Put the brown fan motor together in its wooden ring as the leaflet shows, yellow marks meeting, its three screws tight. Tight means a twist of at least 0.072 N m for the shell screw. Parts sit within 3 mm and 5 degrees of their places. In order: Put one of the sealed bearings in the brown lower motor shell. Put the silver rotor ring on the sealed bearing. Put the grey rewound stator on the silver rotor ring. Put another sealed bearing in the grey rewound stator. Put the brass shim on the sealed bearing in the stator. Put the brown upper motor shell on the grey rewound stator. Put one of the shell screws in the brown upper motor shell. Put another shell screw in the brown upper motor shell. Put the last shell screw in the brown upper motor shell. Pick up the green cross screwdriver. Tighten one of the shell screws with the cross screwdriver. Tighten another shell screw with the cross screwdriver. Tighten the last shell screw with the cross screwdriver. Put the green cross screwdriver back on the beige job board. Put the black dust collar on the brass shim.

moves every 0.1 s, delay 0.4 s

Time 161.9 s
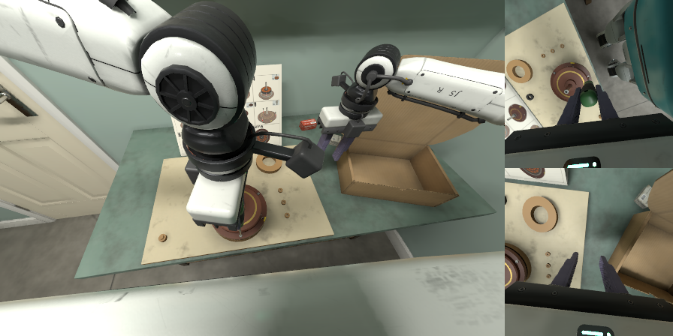C554 R556602334500600500600500509050e614534286 L489579280500600500497500400032e416495287

L500499500500443500500e508480486
L500500500500444500500
L500500500500444500500e511479483
L500500500500447500500
L500502500500467500500
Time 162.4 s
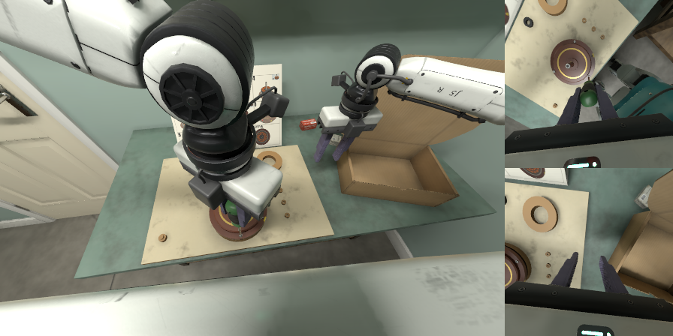C554 R556602334500600500600500509050e614534286 L490579280500600500587500451032e419485281

L500505500
L500505500500501500500
L500504500500504500500
L500503500500509500500
L499503500500516500500
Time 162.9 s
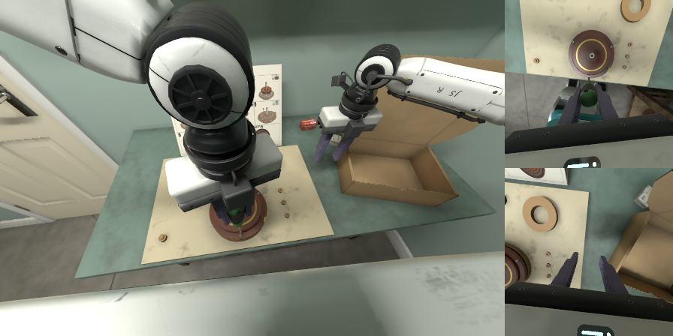C554 R556602334500600500600500509050e614534286 L490580280500600500591500541032e425475273

L499503500500527500500e495509508
L499503500500537500500
L499503500500545500500
L500503501499549500500e492518514
L500503501499550500500
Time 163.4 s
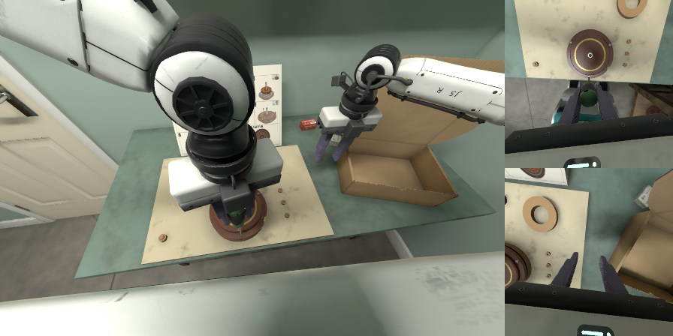C554 R556602334500600500600500509050e614534286 L490581280500600500596500529032e424477275

L500503500500550500500
L499503500500550499500e493518511
L499503500500551499500
L500502500500551500500
L500502501500550500500e497517509
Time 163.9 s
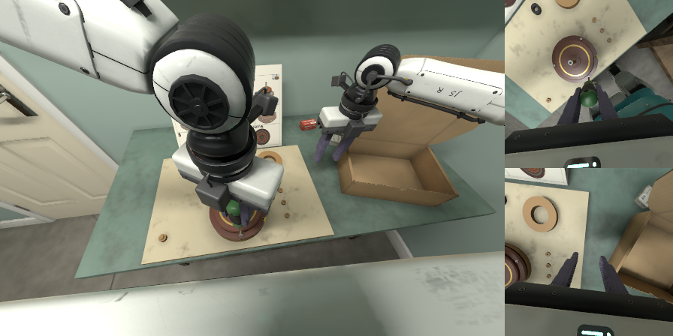C554 R556602334500600500600500509050e614534286 L490581280499600500581500441032e420487283

L500502501499550500500
L500502500500547500500
L500502500500529499500e498510504
L500502500500511499500
L500502500
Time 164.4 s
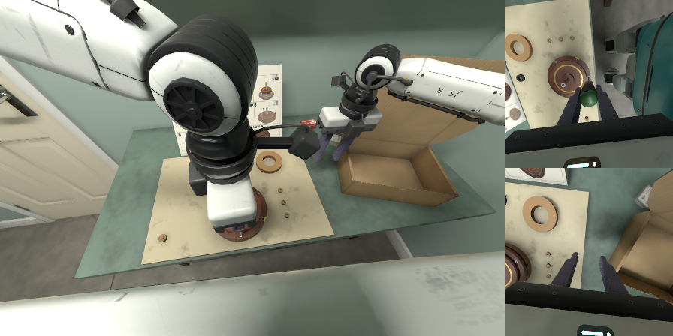C554 R556602334500600500600500509050e614534286 L490581280500600500509500400032e417494287

hold
L500502500500504500500
L500503500500518500500
L500503500499533500500
L500503500499540500500e498512505
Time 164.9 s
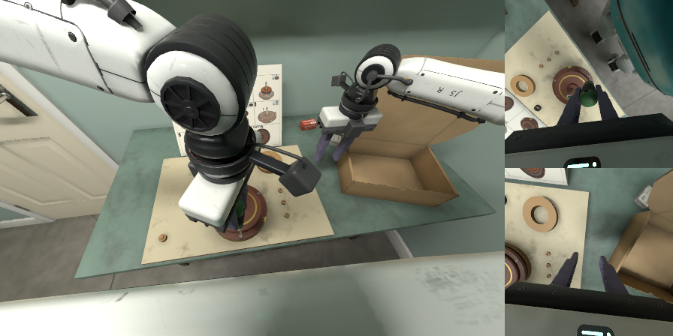C554 R556602334500600500600500509050e614534286 L490581280500600500465500406032e417498288

L500503500500539499500
L500503500500525499500
L500503500500510500500
hold
hold
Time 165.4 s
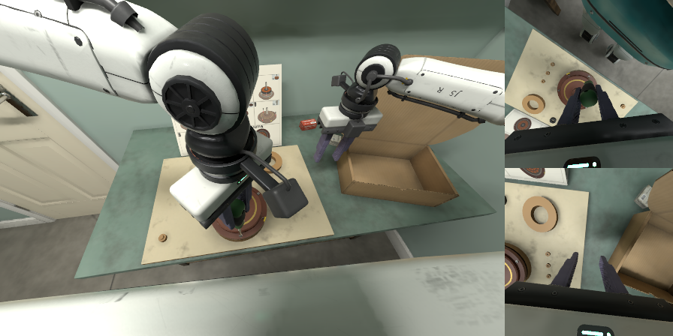C554 R556602334500600500600500509050e614534286 L490581280499600500426500433032e416502290

L498495501500490500500
L497488504500476500500e495488493
L494486508500461500500e492483490
L491491511500451500500e490484489
L490494513500447500500e491486489
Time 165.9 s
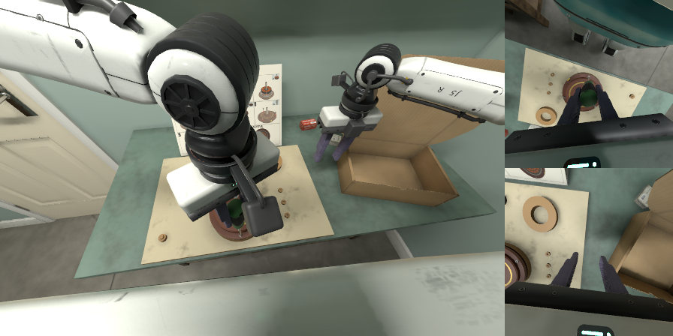C554 R556602334500600500600500509050e614534286 L490580280499600500419500442032e416503290

L490495514500446500500e492486488
L490496513500446501500e493486489
L489498513500445501500e494487489
L490499513501445500500e495487489
L490499513501446500500e496487489
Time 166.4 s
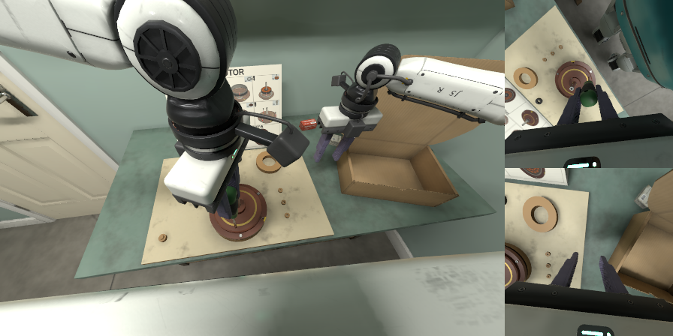C554 R556602334500600500600500509050e614534286 L486576285500600500479500402032e412496286

L490499513500446500500e498487489
L490500513500446500500e499488489
L490500513500446501500e501488490
L490500513500445500500e502487490
L490501513501445500500e503487490
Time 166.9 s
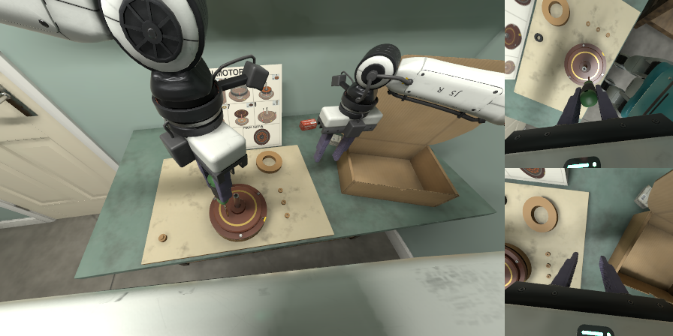C554 R556602334500600500600500509050e614534286 L480575292500600500575500433032e409489279

L490502513501446500500e505488491
L490503513500446500500e507489491
L490504513500446500500e506491494
L490505513501446500500e502498499
L490505512501449501500e503498499
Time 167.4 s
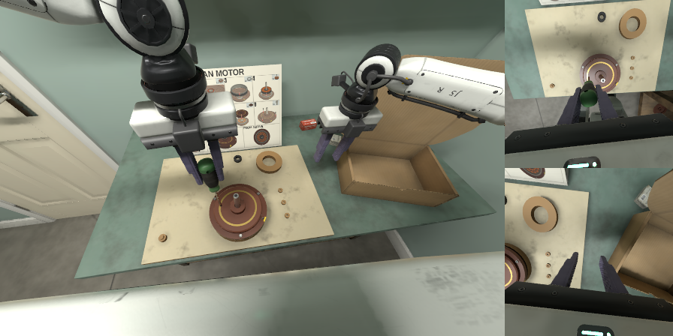C554 R556602334500600500600500509050e614534286 L475575300500600500595500532032e409482274

L494506508500469500500e504498499
L499506503500490500500
L500506500
L500507499
hold
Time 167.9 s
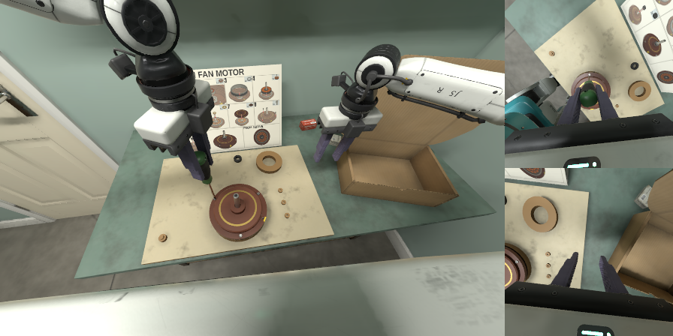C554 R556602334500600500600500509050e614534286 L469577307500600500522500598032e411478271

hold
hold
L499504500500516500500
L499504500500532500500
L499504500500538499500
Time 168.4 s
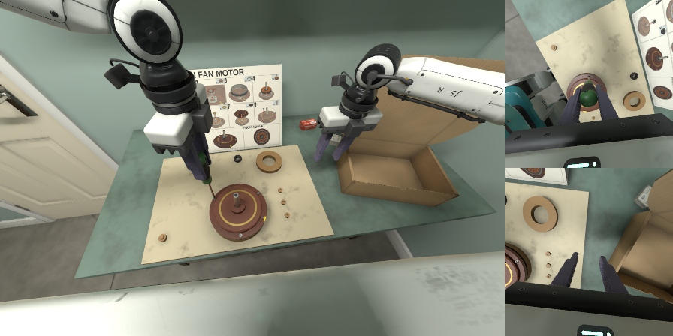C554 R556602334500600501600500509050e614534286 L469580308499600500513500599032e413478272

L499503500500539499500e490512506
L500503500500539500500
L500503500500539500500
L500503500500538500500e493512506
L499503500500538500500
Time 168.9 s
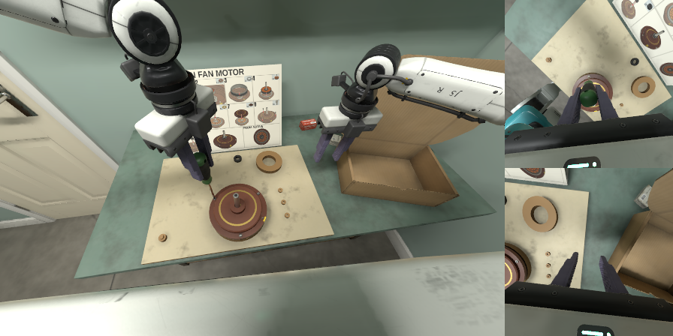C554 R556602334500600500600500509050e614534286 L469580307500600500549500587032e409482274

L500503500500539500500
L500503500500539500500e494511505
L499503501500539500500
L499503501500540499500e494511504
L499503501500545500500
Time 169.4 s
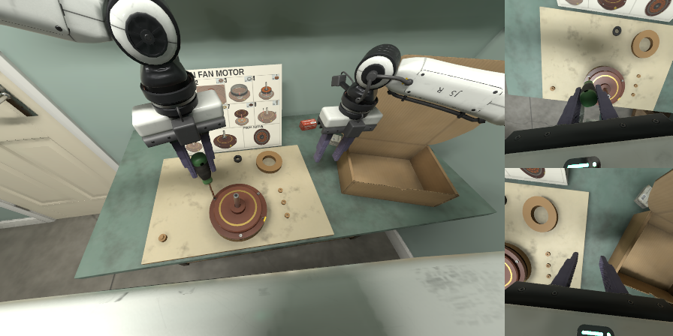C554 R556602334500600500600500509050e614534286 L469580307500600500595500533032e405488277

L500503500500550500500
L500503500500553500500e496513505
L500503500500553500500
L500502500500553499500e495513504
L499502501500554499500
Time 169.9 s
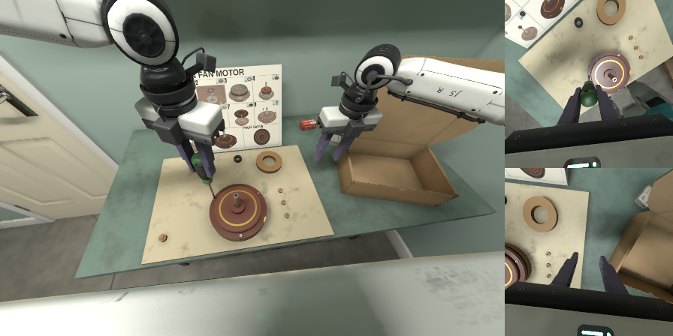C554 R556602334500600500600500509050e614534286 L469580307500600500590500457032e402494279

L500502500500554499500e496511503
L500502500500553500500
L500502500500553500500
L500502500500553500500e498512504
L500502500500554499500
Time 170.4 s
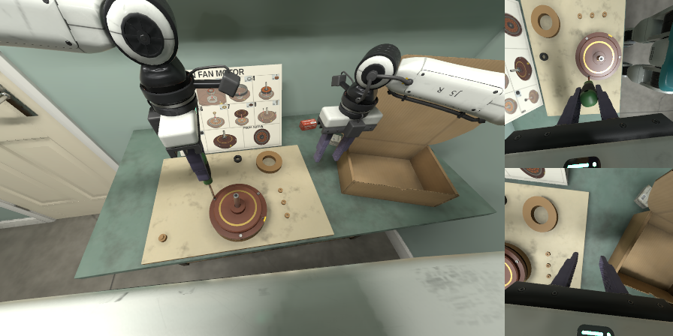C554 R556602334500600500600500509050e614534286 L469580307500600500512500401032e399501282

L500502500500554500500e498510503
L500502500500553500500
L500502500499553500500e498509502
L500502501499554499500
L500502500500554499500e498510502
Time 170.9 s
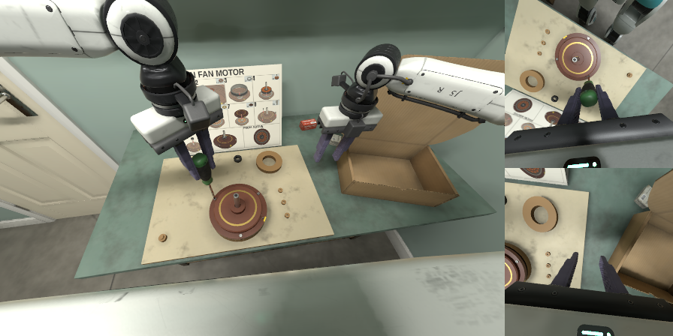C554 R556602334500600500600500509050e614534286 L469580307499600500423500437032e398506284

L500502500500553499500
L500502500500549500500e499508502
L500502500500531500500
hold
hold
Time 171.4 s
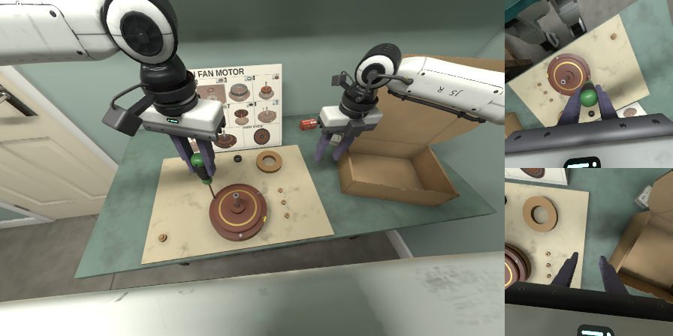C554 R556602334500600500600500509050e614534286 L469580307500600500409499541032e397512285

L500502500500501500500
hold
L500501500500499500500
L499498500500494499500
L499495500500485499500
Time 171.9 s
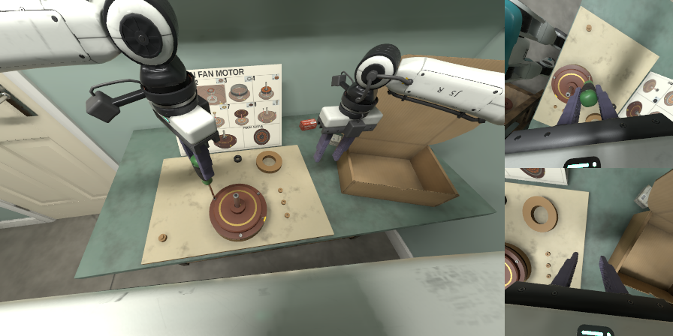C554 R556602334500600500600500509050e614534286 L469580307499600500430499571032e397513286

L500494500500467500500e501491498
L501497500500451501500e503488498
L500499500500445500500
L500500500500444500500e501490497
L499500500500444500500
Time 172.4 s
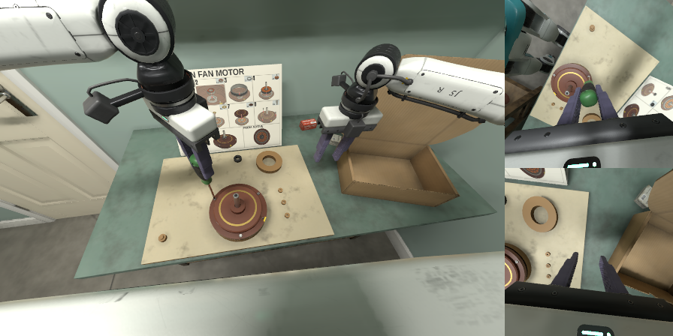C555 R556602334500600500600500509050e614534286 L469579307500600500422500563032e397513285

L500500500500444500500e502489497
L500500500500443500500
L500499500500443501500e503489497
L500499500500444501500
L500500500500443500500e503487495
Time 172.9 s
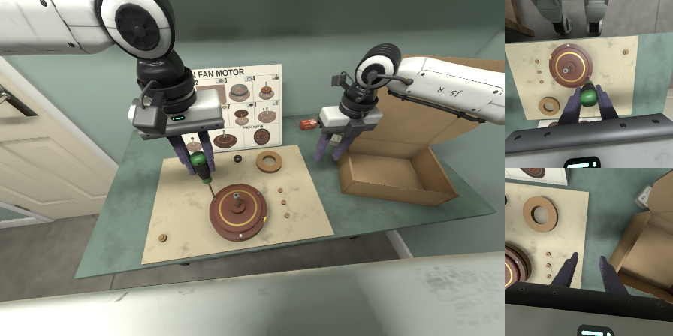C554 R556602334500600500600500509050e614534286 L469579307500600500405500467032e398507284

L500500500500443500500
L500499500500444500500
L500500500500444500500e504487495
L500500499500443500500
L500499500500443501500e506485494
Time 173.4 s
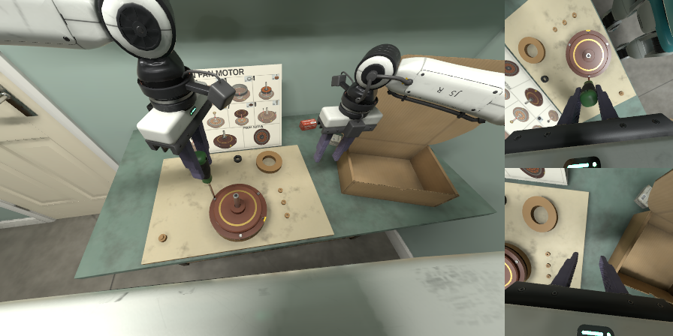C555 R556602334500600500600500509050e614534286 L469578307500600500496500400032e399499281

L500500500500443500500
L500500500500443500500e506485494
L500500500500444500500
L500499500500444500500e509484493
L500500500500443500500
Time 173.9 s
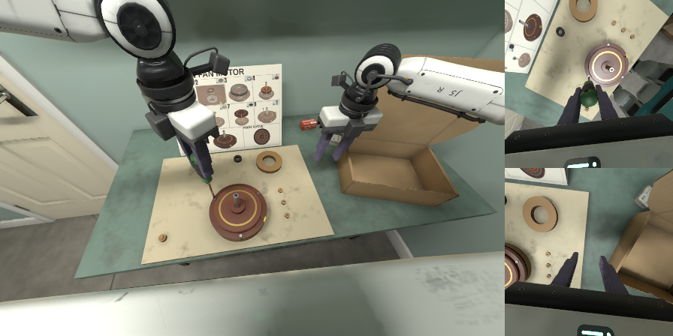C554 R556602334500600500600500509050e614534286 L469578307500600500587500450032e402492278

L500499500500443500500e511483491
L500500500500448500500
L500503500501468500500
L500506500500489500500
L500505500500500500500
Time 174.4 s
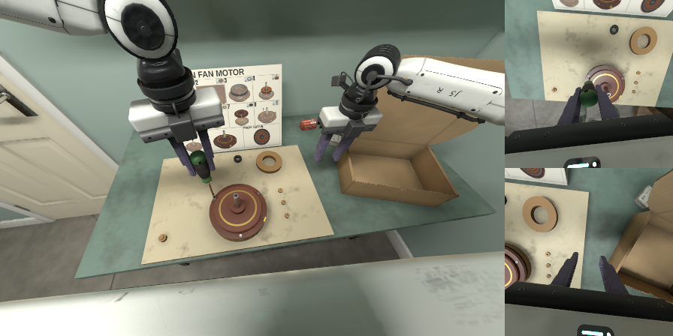C554 R556602334500600500600500509050e614534286 L469579307500600500584500554032e407483274

L500503500500504500500
L500504500500509500500
L500504500500516500500
L499503500500527500500
L499503500500538499500e492511505
